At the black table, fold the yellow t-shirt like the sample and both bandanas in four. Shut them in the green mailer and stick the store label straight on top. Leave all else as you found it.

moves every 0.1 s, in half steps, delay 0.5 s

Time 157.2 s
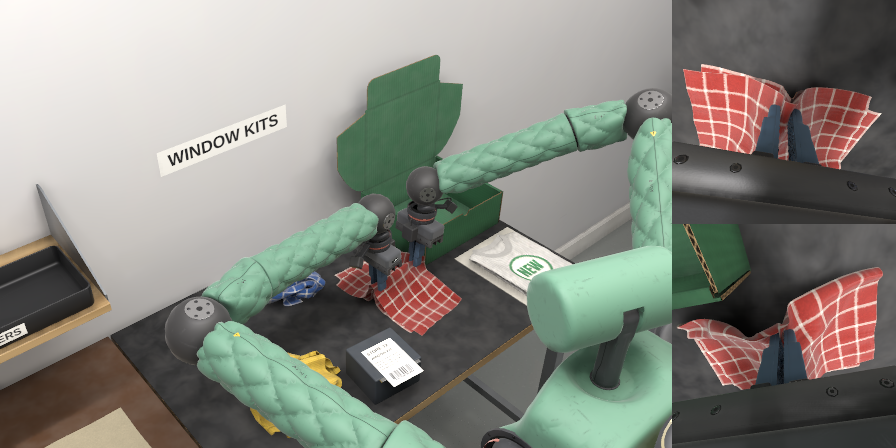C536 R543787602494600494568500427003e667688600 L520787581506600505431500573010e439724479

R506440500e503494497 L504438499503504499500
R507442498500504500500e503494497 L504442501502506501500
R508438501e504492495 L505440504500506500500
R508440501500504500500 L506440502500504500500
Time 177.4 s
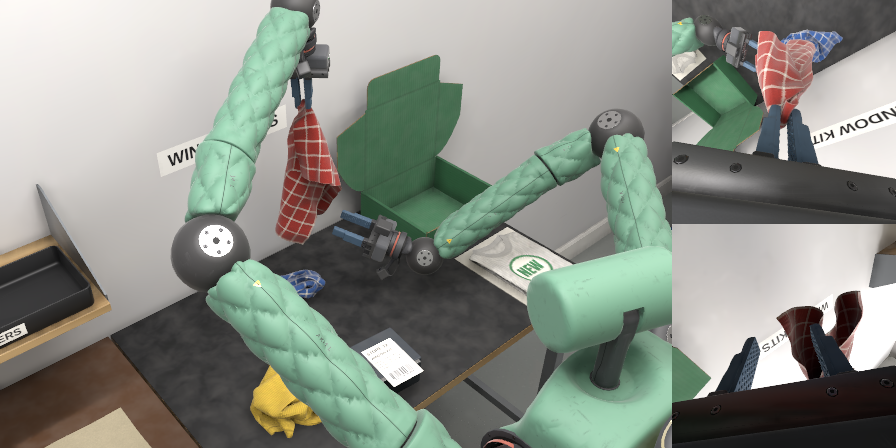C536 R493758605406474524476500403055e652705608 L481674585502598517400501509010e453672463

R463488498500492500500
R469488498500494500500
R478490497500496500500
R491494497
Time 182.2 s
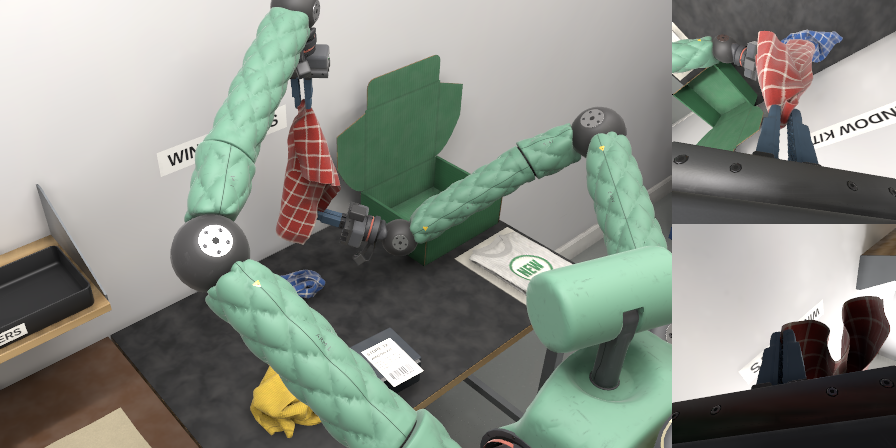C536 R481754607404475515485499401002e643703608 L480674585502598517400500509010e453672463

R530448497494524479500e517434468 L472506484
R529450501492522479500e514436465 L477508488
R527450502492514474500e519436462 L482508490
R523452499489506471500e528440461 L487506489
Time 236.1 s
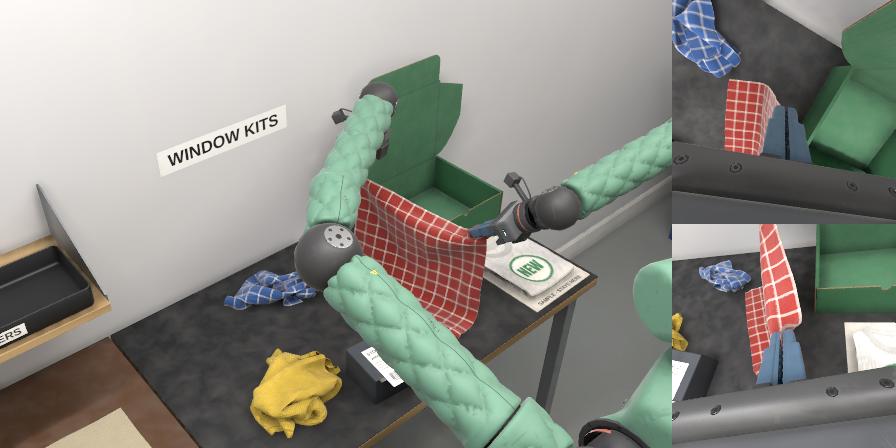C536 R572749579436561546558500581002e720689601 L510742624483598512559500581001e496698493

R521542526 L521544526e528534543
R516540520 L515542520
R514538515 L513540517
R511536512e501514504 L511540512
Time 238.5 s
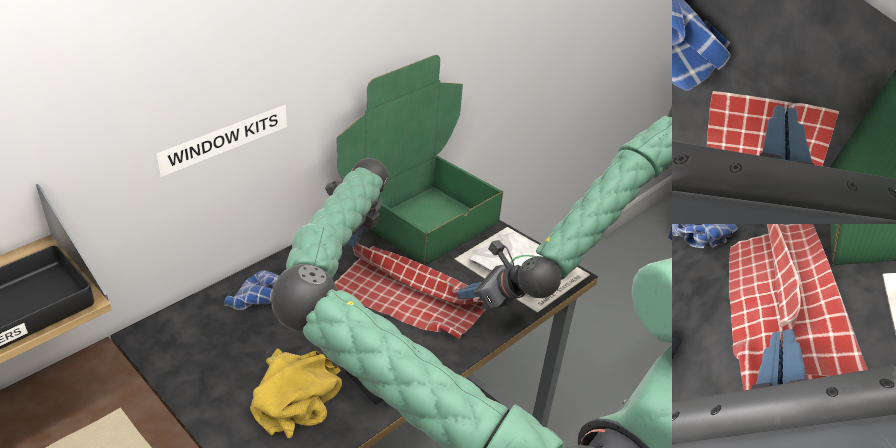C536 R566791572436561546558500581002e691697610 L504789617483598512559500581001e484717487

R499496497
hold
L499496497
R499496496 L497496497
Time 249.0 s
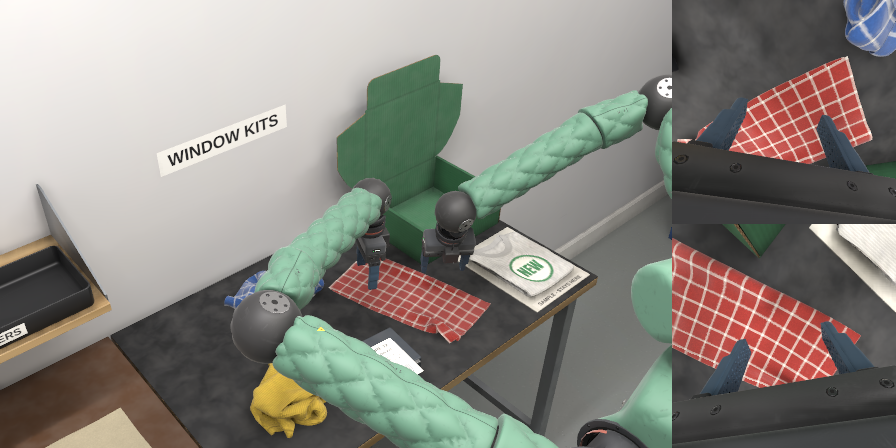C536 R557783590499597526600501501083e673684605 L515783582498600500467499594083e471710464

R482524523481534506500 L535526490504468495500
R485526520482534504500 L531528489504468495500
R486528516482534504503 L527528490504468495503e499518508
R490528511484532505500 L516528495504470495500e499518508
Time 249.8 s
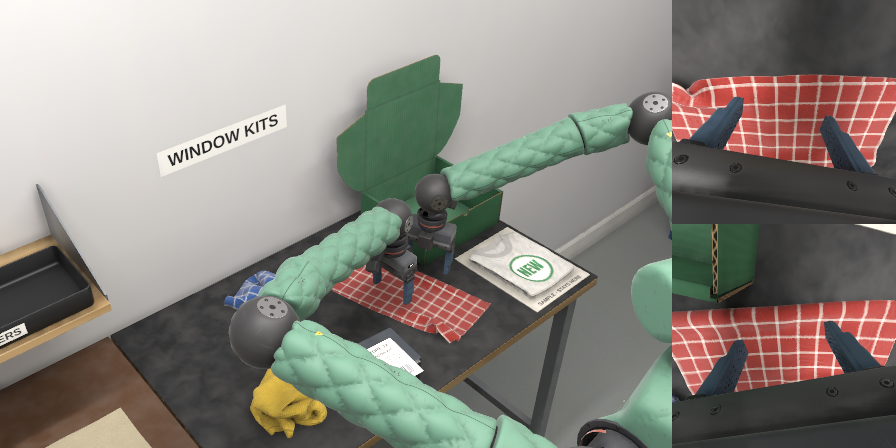C536 R550793602498600500588501453090e671697610 L529793577504600505427499569090e471713464

R501520498e479506499 L499520497
R501508496 L499510497
R501502496
hold
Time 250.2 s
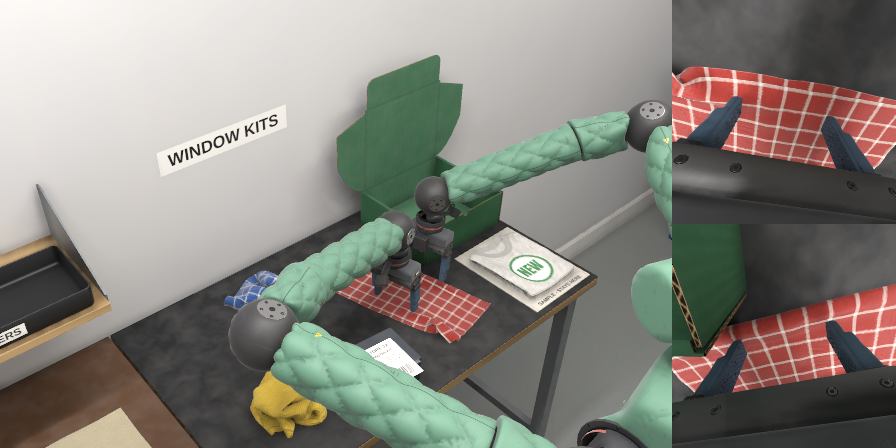C536 R549800603496600493581499442090e672703612 L531800577505600507419500559090e470716464

hold
L501498498
R499500497 L501500498
R499502497500500500492 L501502498502500501493
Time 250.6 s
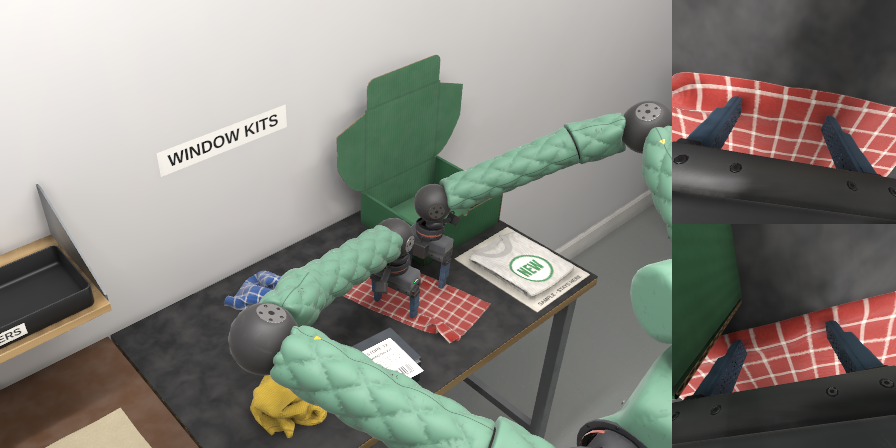C536 R549803603495600493581499441090e671702612 L530803577506600507419501559090e470717465

R499504496
R501502496500500500492
R501502498 L501498496
R501504498500500500494 L501500498500500500494
R499504497 L501500498
R501506496 L501500498
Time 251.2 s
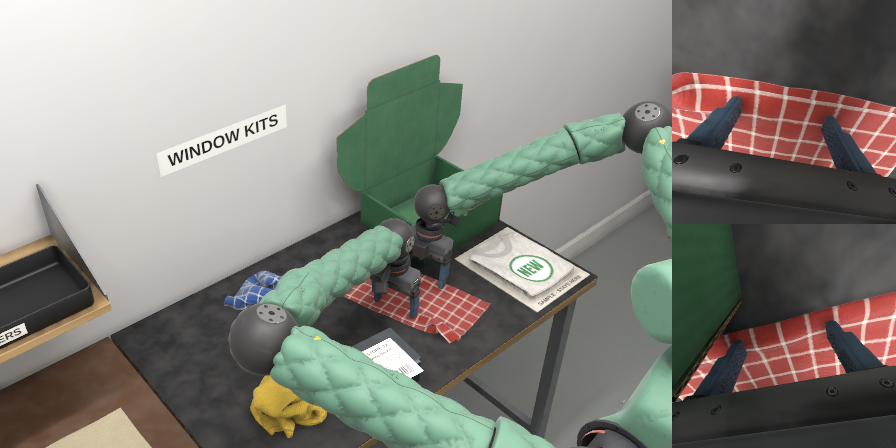C536 R549804603495600493581499441083e670702612 L531804577505600507419500559086e470718465

L501502498
R501504496500500500493 L501504498500500500490
L500506500500500500490
L501506498500500500503
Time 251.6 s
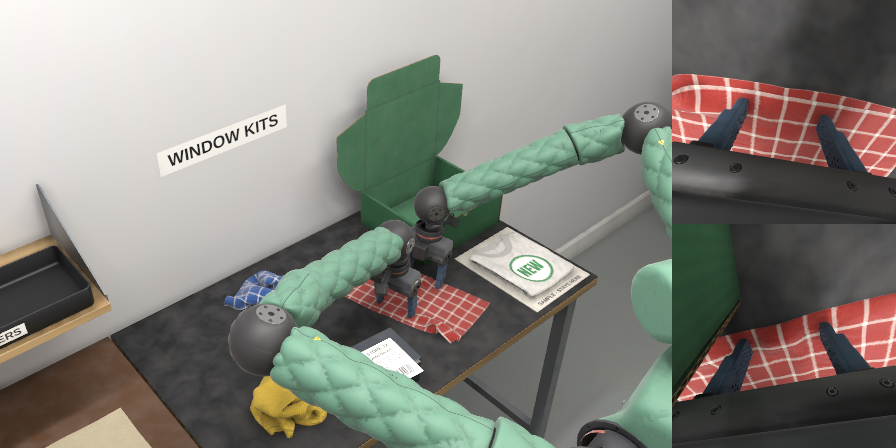C536 R549805603495600493581500441076e670703612 L531804577505600507419500559077e470718465

hold
R501504498500500500494 L501504498500500500496
hold
hold
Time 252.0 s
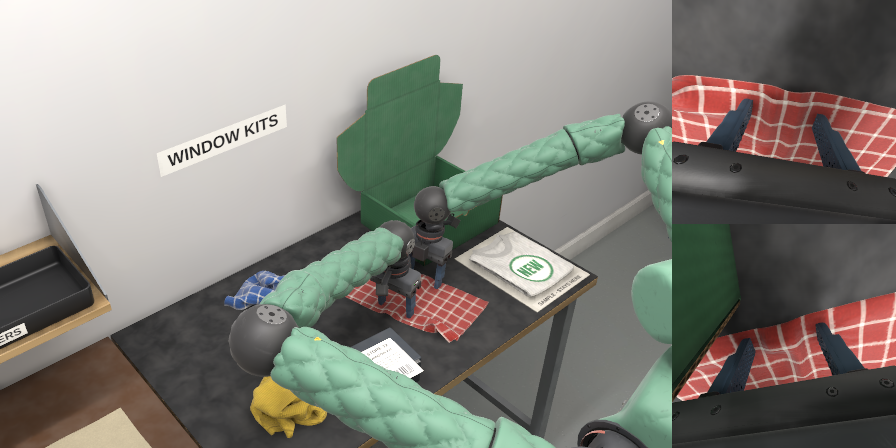C536 R549805603495600493581500441069e670703612 L531805577505600507419500559067e470718465

hold
R501502498500500500492 L501504498500500500492
hold
R501504498500500500494 L501504498500500500494
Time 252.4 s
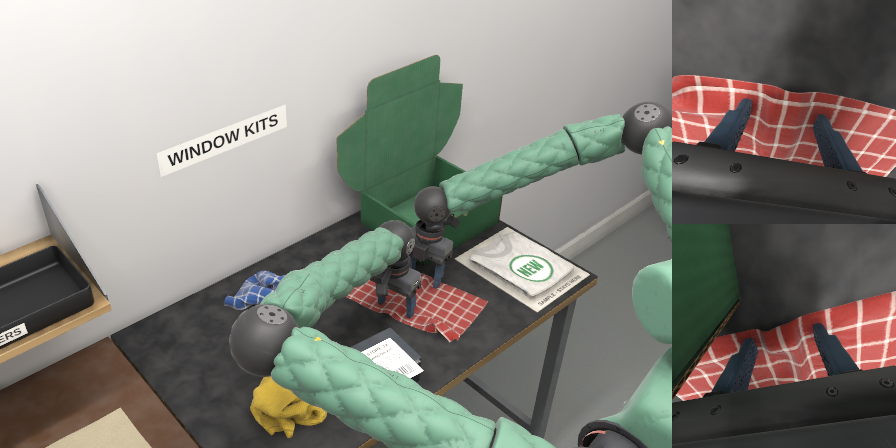C536 R549805603495600493581500441063e670703612 L531805577505600507419500559064e470718465

hold
R501504496500500500493 L501502498500500500493
hold
R501502498500500500493 L501504496500500500493
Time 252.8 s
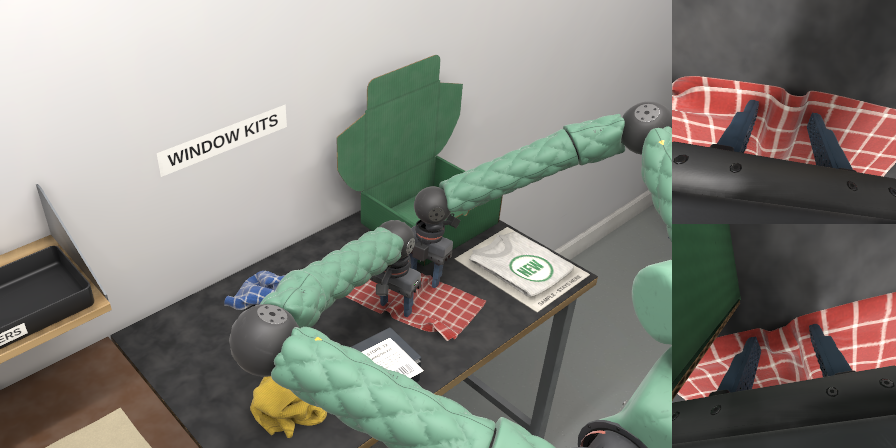C536 R549805603495600493581500441056e670703612 L531805577505600507419500559056e470718465

hold
R501504498500500500494 L501504496502500501493
hold
R501504496500500500492 L501504498500500500493
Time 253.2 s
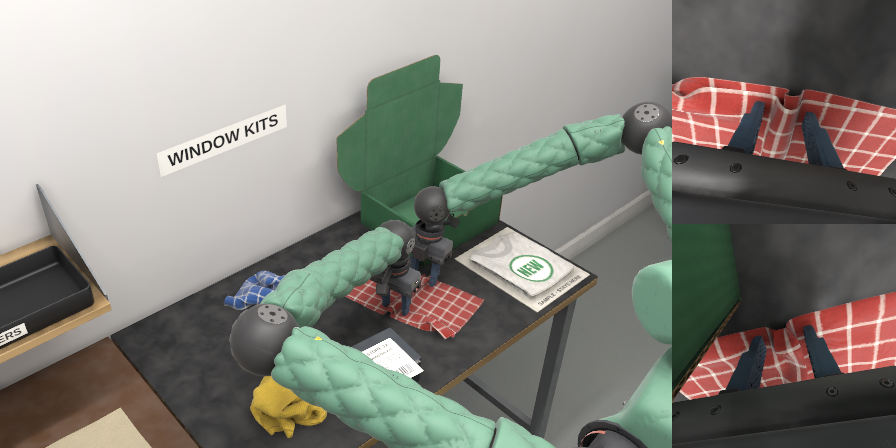C536 R549805603495600493581500441043e670703612 L531805577505600507419500559043e470718465

hold
R501504498500500500494 L499504497500500500493
hold
R501504498500500500492 L499504497500500500493
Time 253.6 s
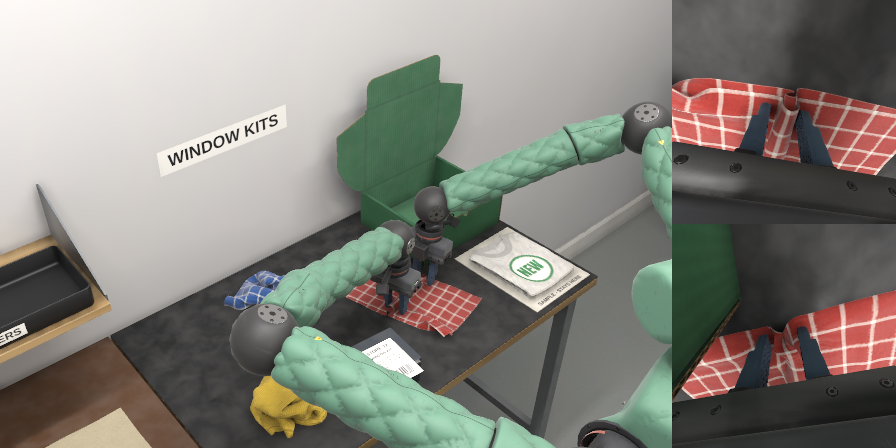C536 R549805603495600493581500441031e670703612 L531805577505600507419500559030e470718465

hold
R501502498500500500495 L501506498500500500494
R501504498500500500495 L501504498500500500494
hold
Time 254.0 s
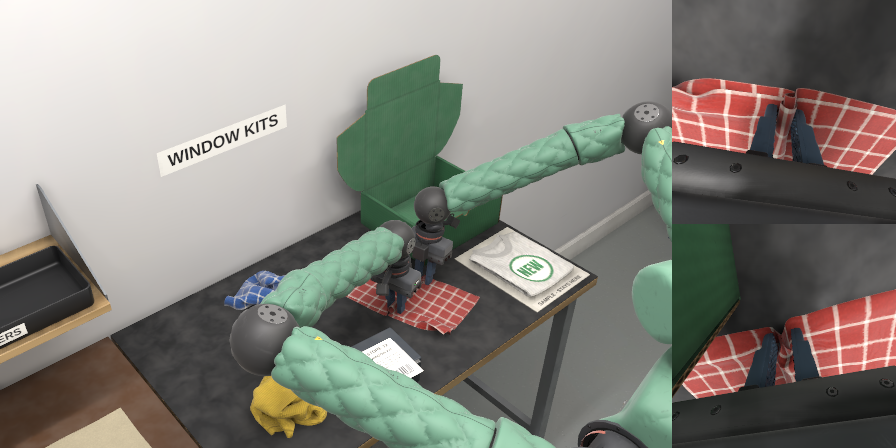C536 R549805603495600493581500441018e670703612 L531805577505600507419500559017e470718465

L499506496
hold
hold
L499504496
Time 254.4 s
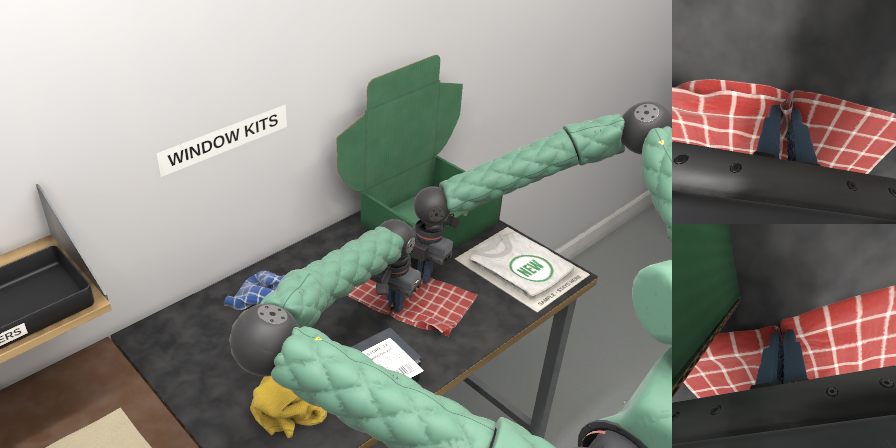C536 R549805603495600493581500441003e670703612 L531804577505600507419500559008e470718465

R501502498
hold
hold
R501504498 L499504496
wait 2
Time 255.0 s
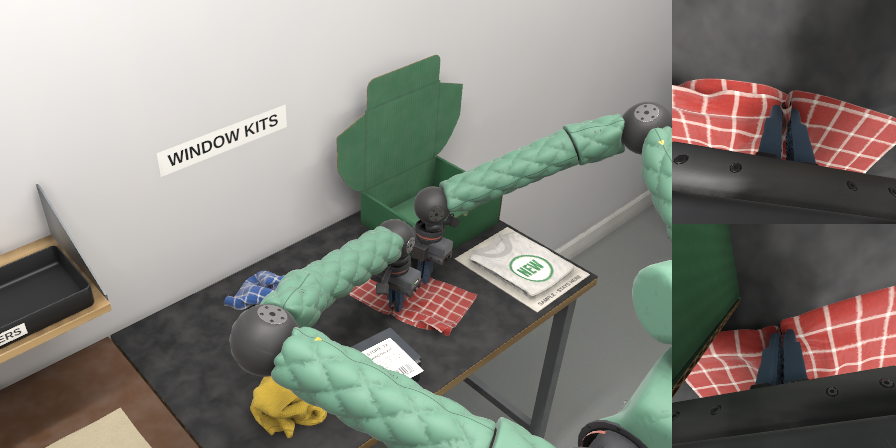C536 R549805603495600493581500441003e670703612 L531804577505600507419500559005e470719465

hold
L499506497500500500500
hold
L499504496
L499504496500500500495
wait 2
R503502499
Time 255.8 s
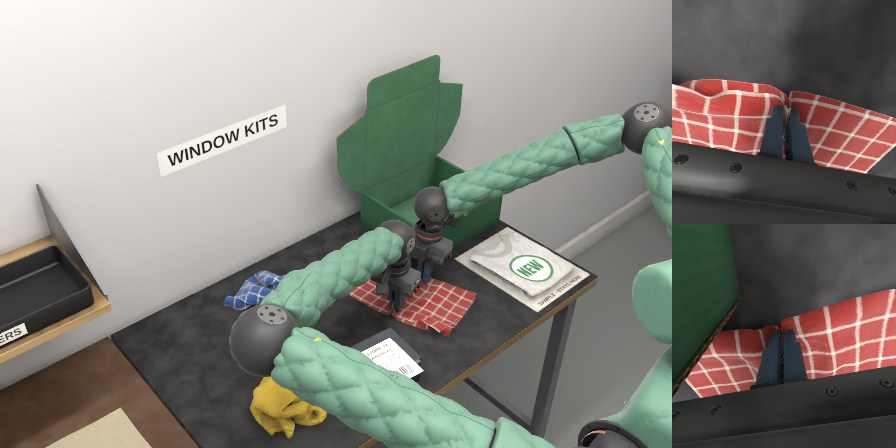C536 R549805603495600493581500441003e670703612 L531804577505600507419500559005e470719465

hold
R501504498
L499506497
hold
L499504496
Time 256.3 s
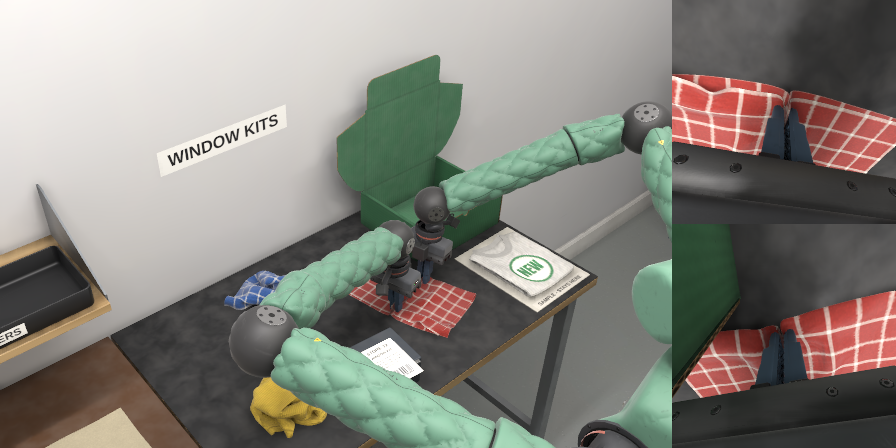C536 R549805603495600493581500441003e670703612 L531804577506600507419500559003e470719465

hold
hold
L499506497
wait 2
L499504496
hold
L499506497
hold
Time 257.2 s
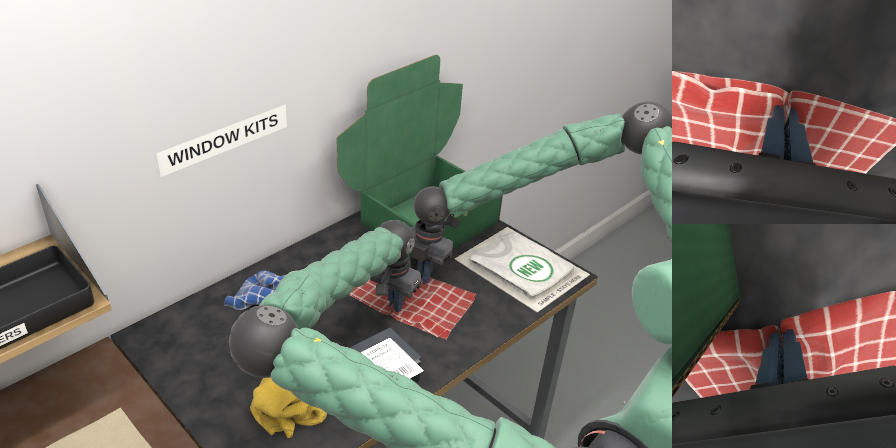C536 R549805603495600493581500441003e670703612 L531804577506600507419500559003e470719465

hold
L499504496
hold
hold
L499506497
hold
R503502499
L499504496
R501504498
hold
L499506496
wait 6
R501498498e487504500 L499500496
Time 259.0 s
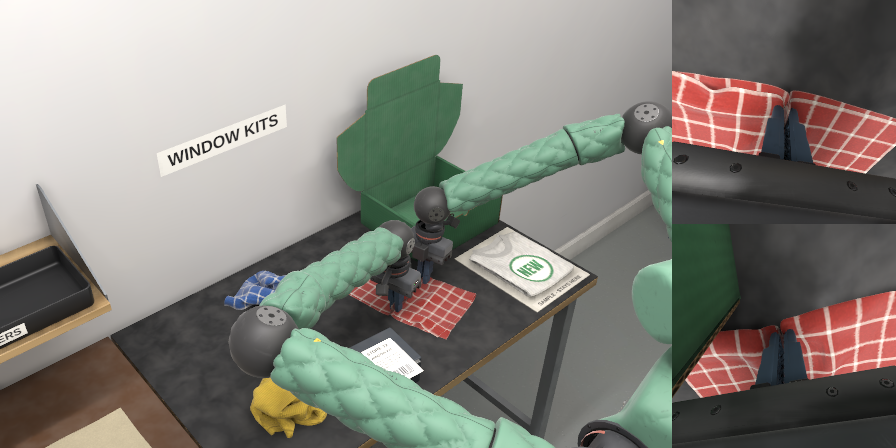C536 R549805603495600493581500441003e670703612 L531804577505600507419500559003e470719465

R501490498e490498499 L499492496
R501478498 L497480495
R503464499 L499466496
R503454499 L499454496
R501450498 L501450496
R501444498 L501446498e506480502
R501438498 L501440498
R500428500 L500428500
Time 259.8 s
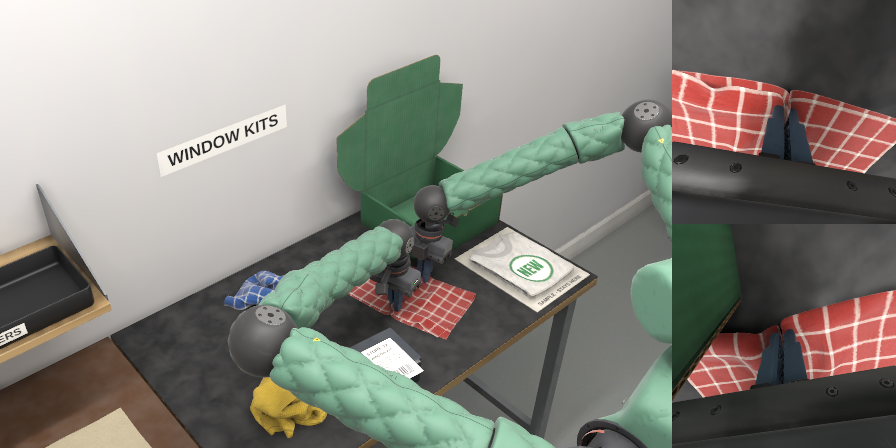C536 R549802603495600493581500441003e670700611 L530802577506600507419500559003e470717464

R500422500 L501424498
R502420501 L503420499e509472503
R504418501e502486494 L502418501e511470504
R504420501 L504420501e513472506
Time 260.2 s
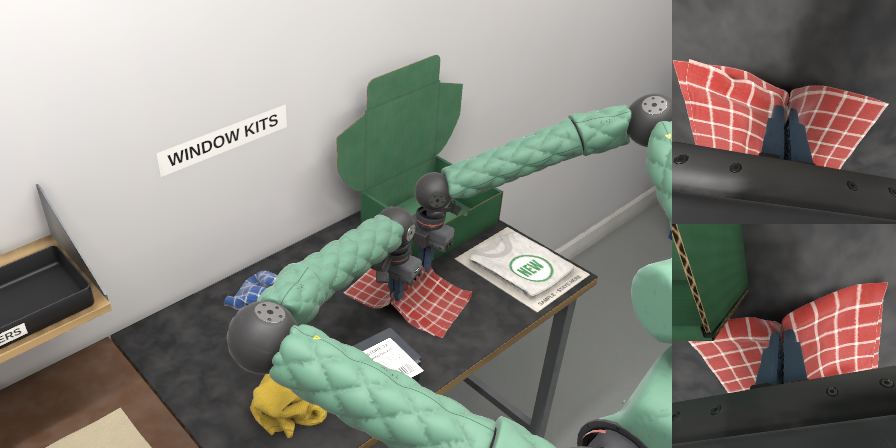C536 R549792603495600493581500441003e673695609 L531792577506600507419500559003e470712463

R503424503 L503424503
R505426504500502500500 L503426503500502500500
R508430507500504500500 L506430506500504500500
R516430514500506500500 L514430515499506502500e521478526
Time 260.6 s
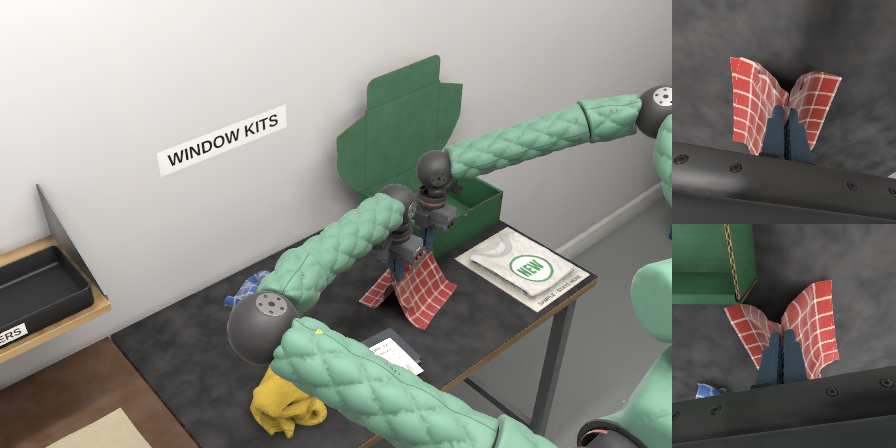C536 R549776603495600493581500441003e676689607 L531777577506600507419500559003e472704461

R524428523500508500500 L520428528499508502500e529474539
R535426533500508500500 L529424539500510500500e534476549
R542432539500508500500 L532432544500510500500e536486556
R546434547501510498500 L536436552500510500500e543486563
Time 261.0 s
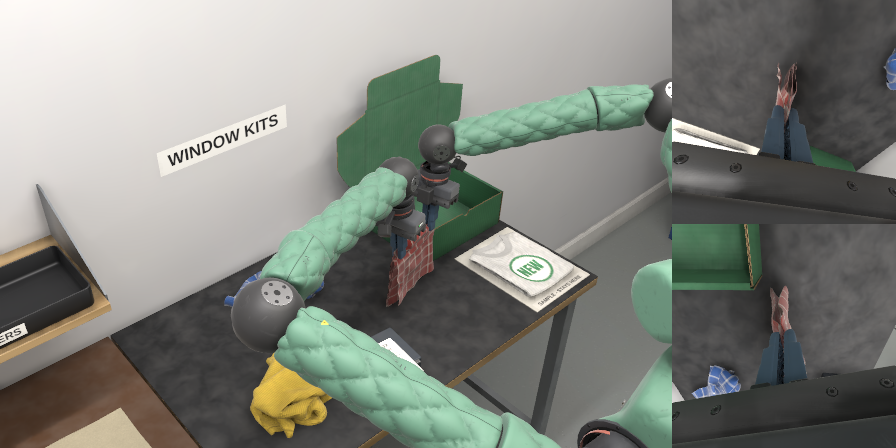C536 R550761604495600493580500440003e679684605 L532761579506600507420500560003e474699461

R548442547501510498500 L537442554500508500500
R546456547500510500500 L535456554500508500500
R544470546500508500500 L533470553502508501500
R540482545503506499500 L531484552502508501500e544506565
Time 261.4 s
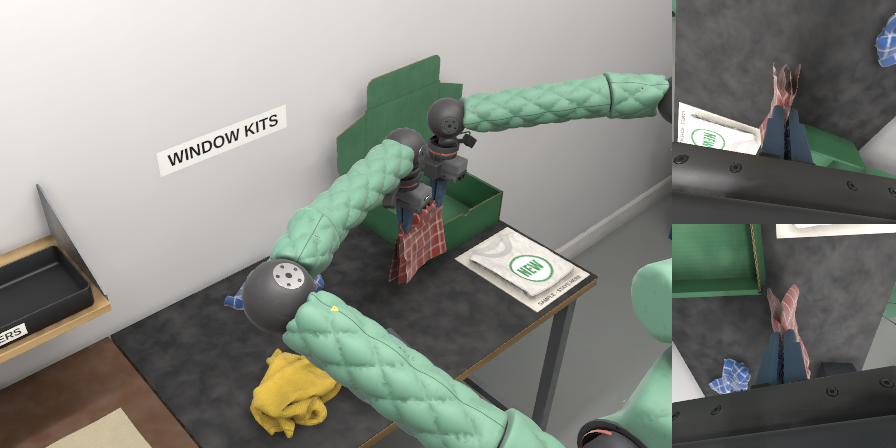C536 R556747610494600493577500436003e687680603 L536747585506600506423500564003e480692468

R536490544503506499500 L530492550502506501500e543508561
R534496545501506498500 L530498550500506500500e544512563
R535498547500506500500 L529498552500506500500
R534500551 L526498555
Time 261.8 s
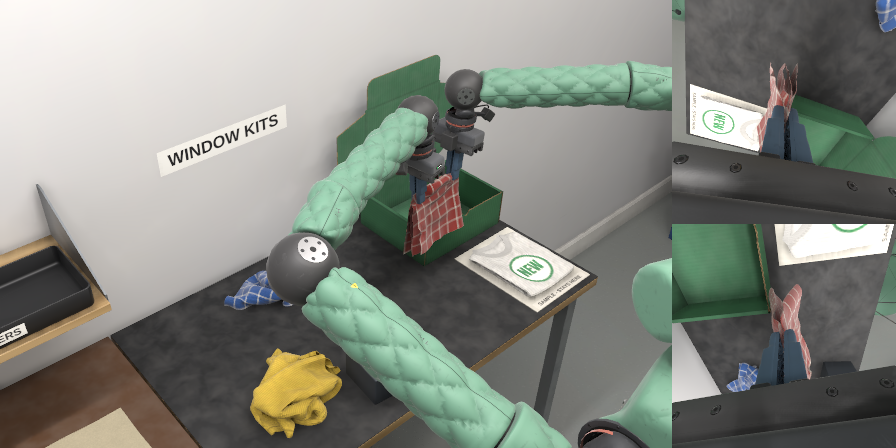C536 R566737620494600493572500431003e695679602 L544737597506600505428501569003e489690480

R532498555503504499500e502526513 L527500557502504501500
R529498554501506498500e496524513 L525500557502504501500
R528500556 L525502557502504501500
R527502557502504501500 L525502559502504501500
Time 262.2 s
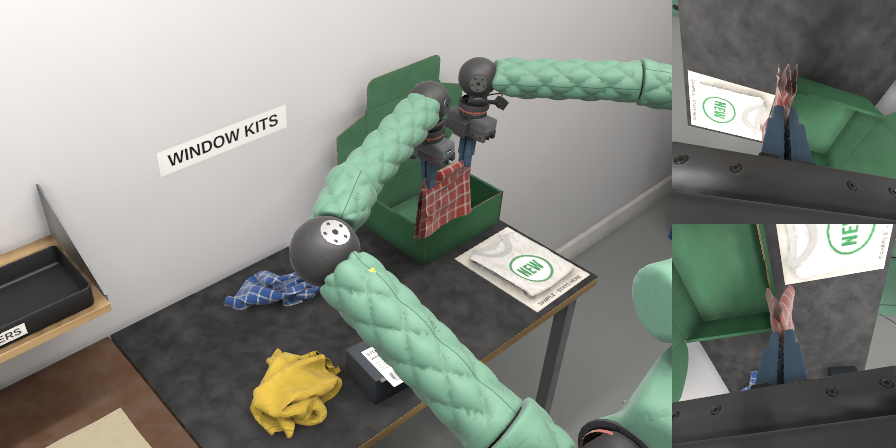C536 R574735631494600493569500428003e701681602 L551736610507600505431501573003e498689490

R527502559502504501500 L525504559499506502500e570526569
R522502549502504501500 L521502551e565522557
R516500535 L516500535502502501500e548520545
R508498515501502498500 L505498516
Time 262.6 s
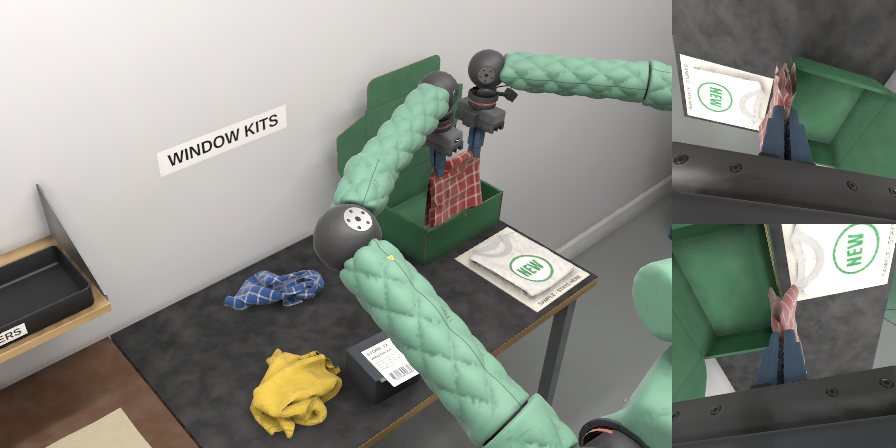C536 R580736642494600493567499426003e704684603 L556736621507600505433501574003e507692501

hold
R499496496
hold
hold
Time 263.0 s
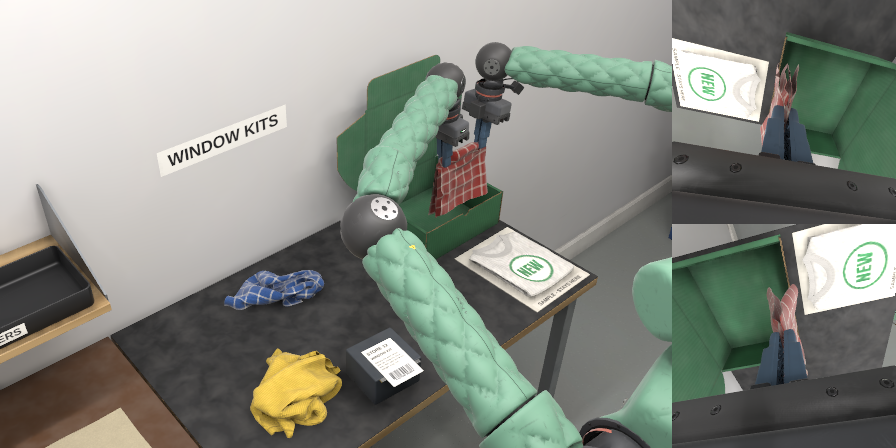C536 R585737654493600494565500424003e705686604 L562737634507600505435501576003e518694510

hold
hold
hold
L499496496
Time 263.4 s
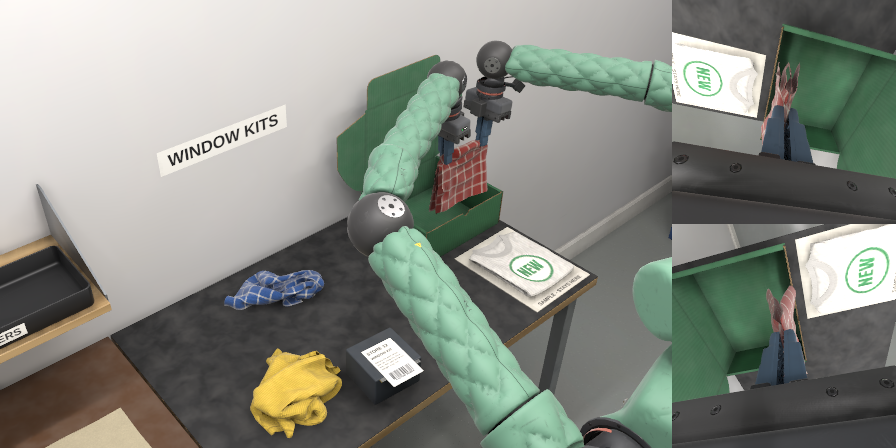C536 R586737655494600494565499424003e705686604 L562737634507600505435500576003e518694511

R501496496
hold
hold
hold
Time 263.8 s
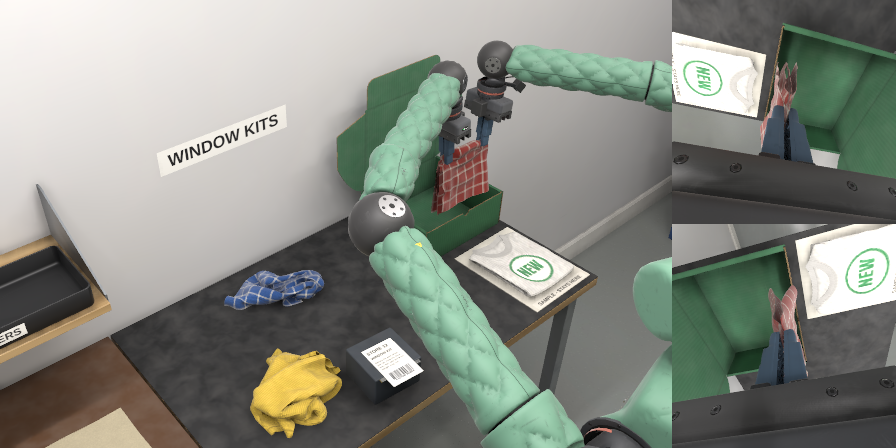C536 R586737655494600494565499424003e705686604 L562737635507600505435500576003e518694511

hold
hold
L499498496
R501506498e485520508 L499506496e513524517
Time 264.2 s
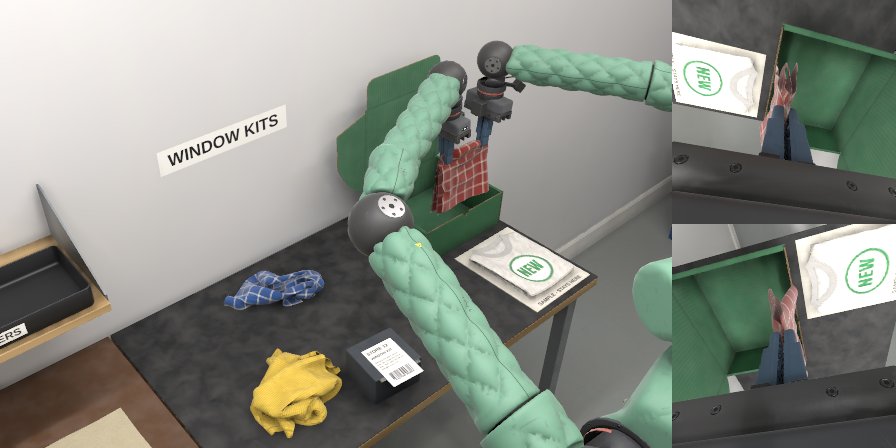C536 R586737655494600494565499424003e705686604 L562737634507600505435500576003e518694511

R501522498e485536508 L499522496e515542518
R501540498e485550508 L499540497e513558517
R499550497e485554508 L499552497e511564516
R499546497e485552506 L499546497e511560516
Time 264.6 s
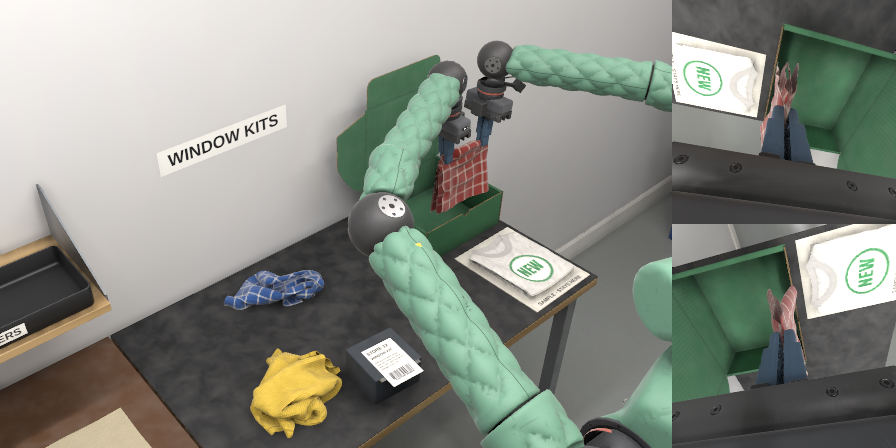C536 R586737655494600494565499424003e705686604 L562737634507600505435500576003e518694511

R501542496e485552506 L499542496e511560516
R501532496e485550506 L500534494e514556515
R501520496e484542505 L500522494e516548516
hold
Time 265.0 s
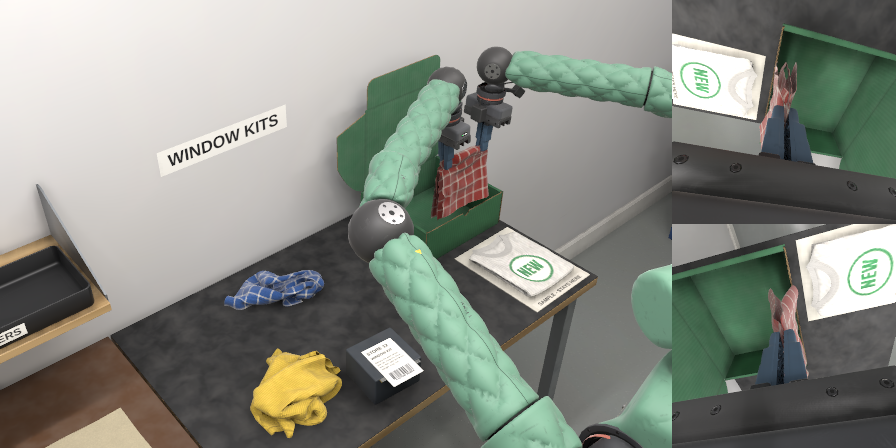C536 R586744655494600494565499424003e705694604 L562744635507600505435500576003e518702511

hold
hold
hold
hold
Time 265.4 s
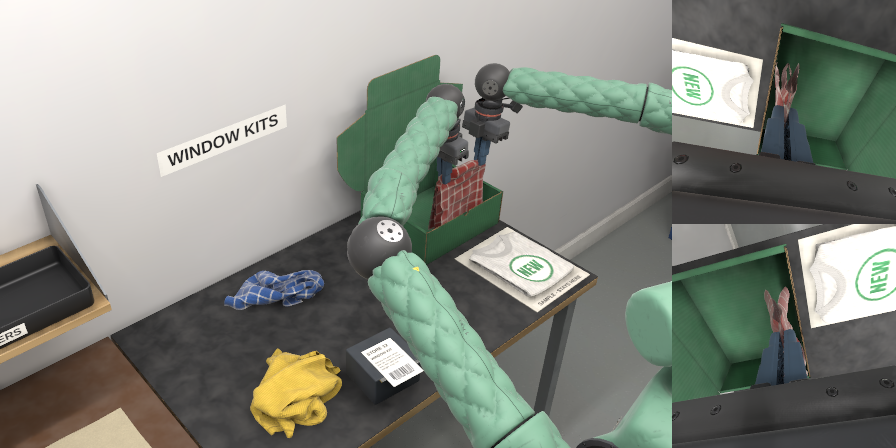C536 R586753655494600494565499424003e705702604 L562754634507600505435500576003e518710511

hold
hold
hold
hold
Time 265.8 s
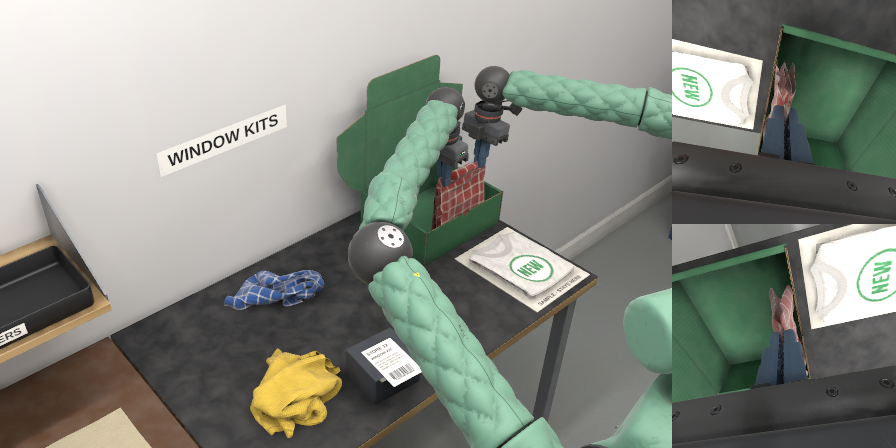C536 R586753655494600494565500424003e705702604 L562753634507600505435500576003e518711511

hold
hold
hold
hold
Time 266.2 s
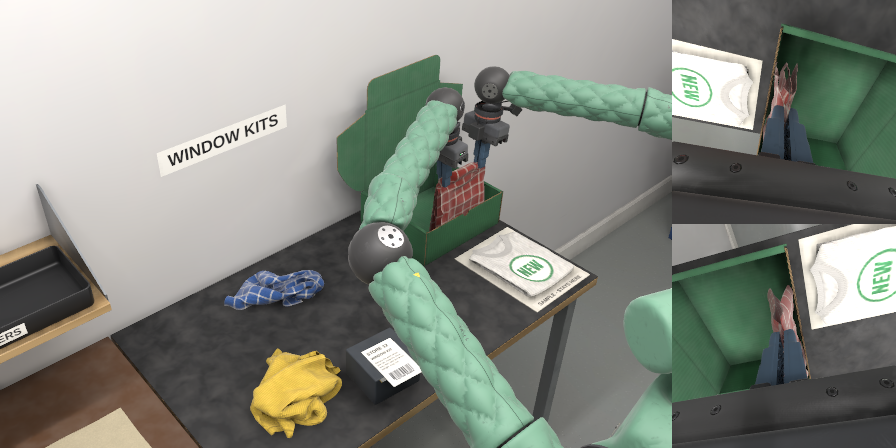C536 R586753655494600494565499424003e705702604 L562754634507600505435500576003e518711511

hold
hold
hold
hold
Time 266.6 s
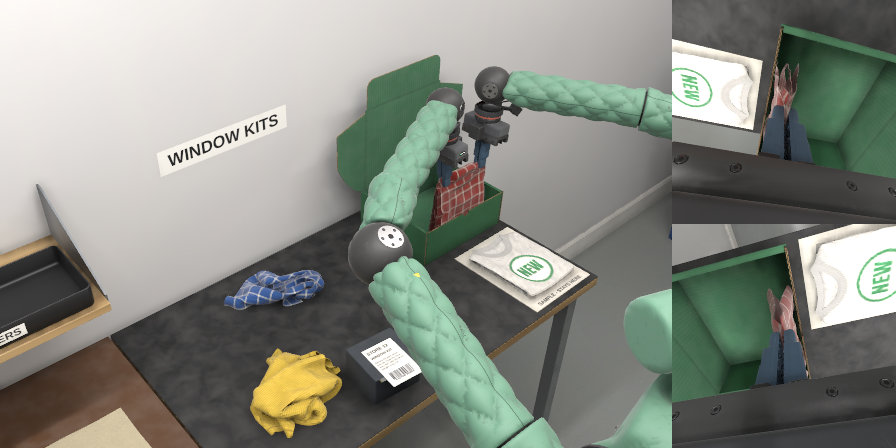C536 R586753655494600494565500424003e705702604 L562754634507600505435500576003e518711511

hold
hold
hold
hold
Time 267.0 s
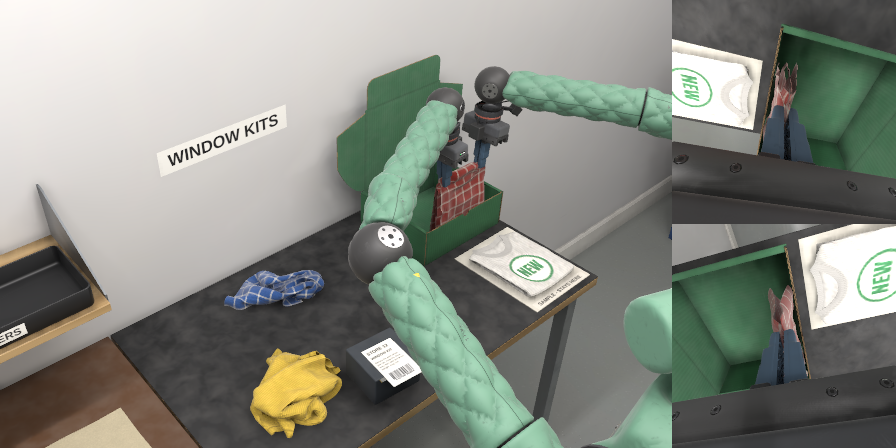C536 R586753655494600494565500424003e705702604 L562754634507600505435500576003e518711511

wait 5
R499508496 L499508496
R499520496 L499520496
R499536496 L499534496
R499542496 L499540497
R501542496 L501542496e505528516
R499538496 L501538496
R496532499 L498532499
R492526506 L490528505
R482522517 L482524517
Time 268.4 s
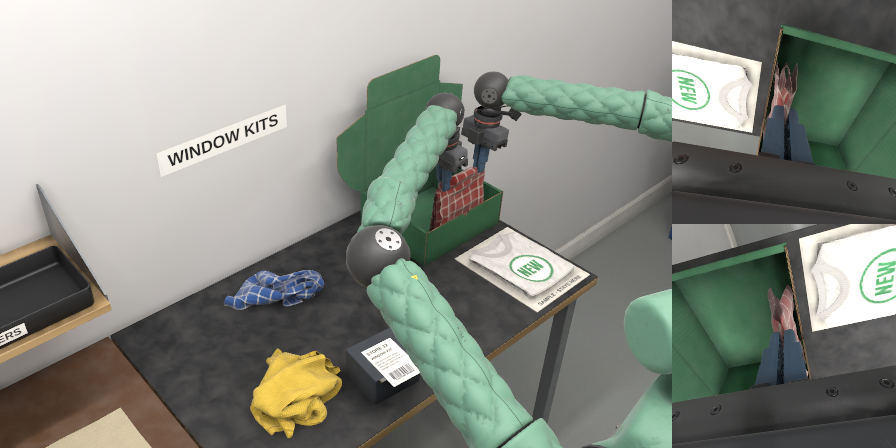C536 R586761655494600494565499424003e705705605 L562760634507600505435500576003e516714511

R474522527 L474520527
R470520532 L470520532
R470520532 L468522532
R472522529 L474522527e535532535
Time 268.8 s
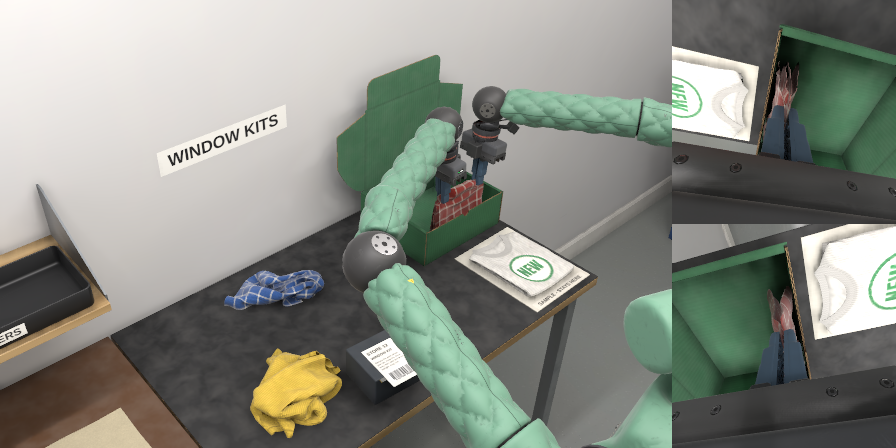C536 R585768655494600494565499424003e705707606 L561768635507600505435500576003e515717512

R477524526 L475522523
R478524522 L478524522
R478526522 L478526522
R477526524 L477528524
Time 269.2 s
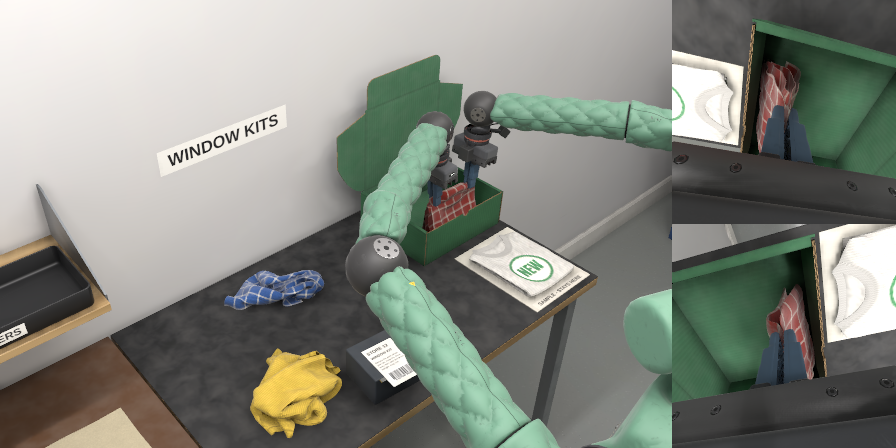C536 R580773661494600494565499424003e697709608 L556773641507600505435501576003e518723516

R477528524 L475528523
R478528522 L479530520
R480530521 L479530518
R480530521 L479530518
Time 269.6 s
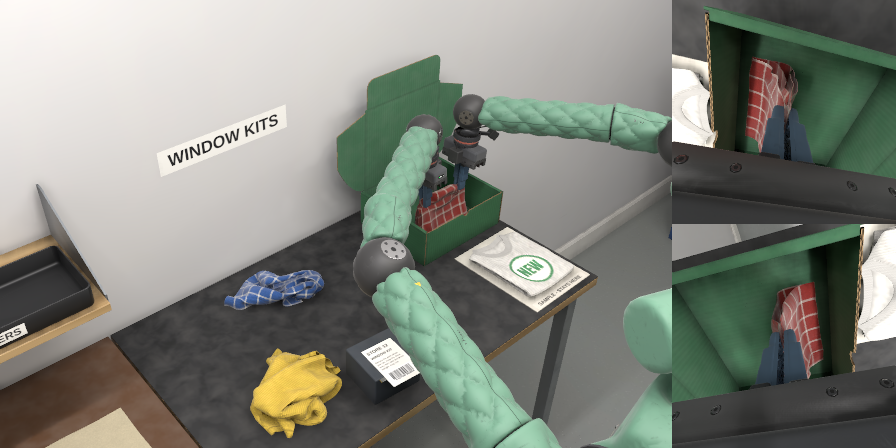C536 R575778667494600494565499424003e690712610 L551778647507600505435501576003e522727519

R480530521 L479532520
R480532521 L481532519
R481530519502500501500e446526505 L482532517
R485526514e449518502 L485526512
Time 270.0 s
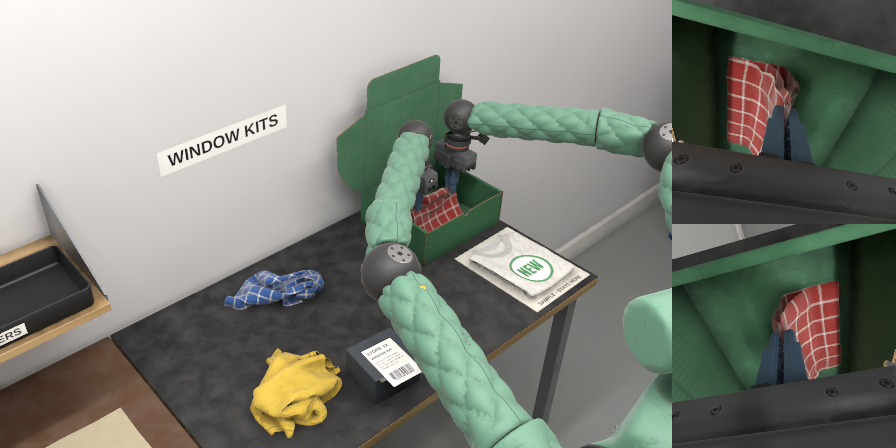C536 R570785673494600494565499424003e683715611 L547785652507600505435501576003e526733523

R491516510e454510499 L489518507
R495506503 L494508500
hold
hold
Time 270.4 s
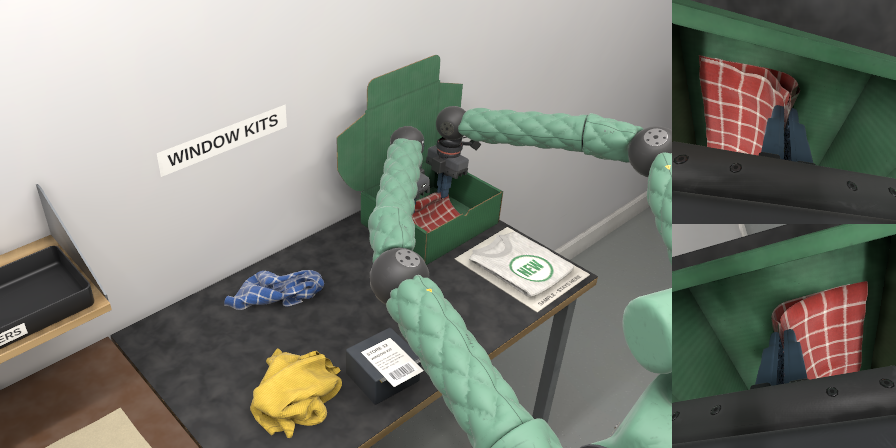C536 R566793678494600494565499424003e676719612 L542792657507600505435501576003e531739527

hold
R501496498502500501504 L501498496501500503510
R501496498501500503513 L499498496503500503513
R498496499503502503500 L499496497505500504500
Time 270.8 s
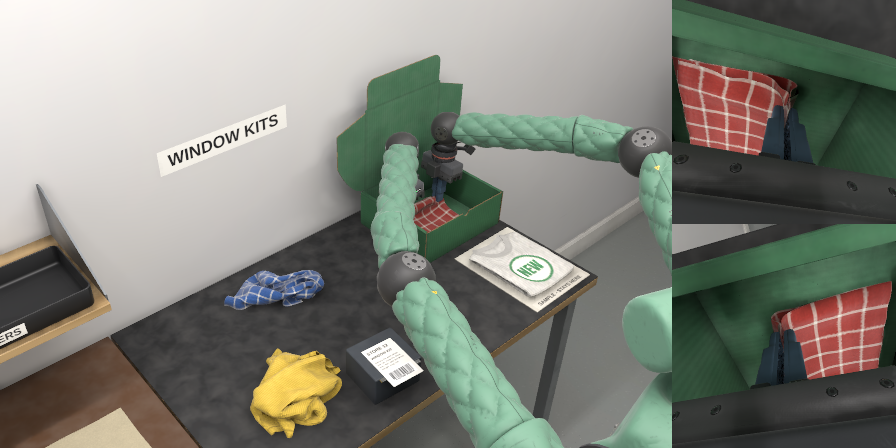C536 R564796680494600494565500424003e673718612 L540796660507600505435500576003e533742528

R497496501505502504510 L496494499505500504517
R495494503507500504500 L496496501505500504500
R496494505506500506500 L495496503507500504500e525508513
R492492504508502509500 L492492504508500507500e522506509
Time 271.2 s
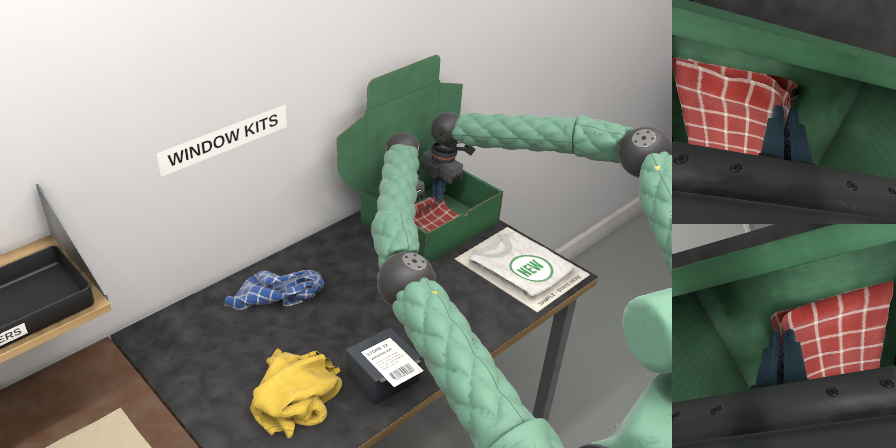C536 R564796680493600495565501424016e673718612 L541797660505600506435499576009e532741528

R492486506510502509500 L490482505511500510500
R489474509513502511500 L489474507513498511500
R488464511513502511500 L489468509513498511503
R491460508512502508500 L492462506511498510500
